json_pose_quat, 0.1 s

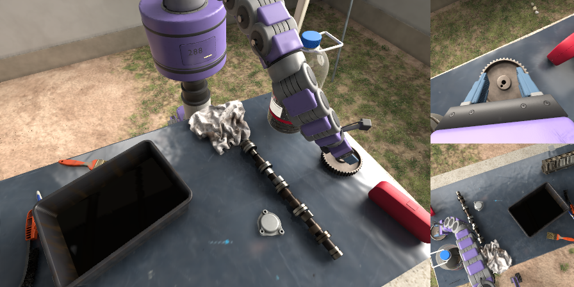R 729 297 52, 16 65 -74, 97 -24 0, 60. Base. Camera 979 -230 693, -56 19 -80, 37 93 -4
{"arm": {"position": [0.729, 0.297, 0.052], "rotation": [0.220, -0.734, -0.577, -0.284], "gripper": 0.060}, "base": [0.000, 0.000, 0.000]}

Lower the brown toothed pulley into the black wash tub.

{"arm": {"position": [0.728, 0.297, 0.036], "rotation": [0.219, -0.734, -0.576, -0.285]}}
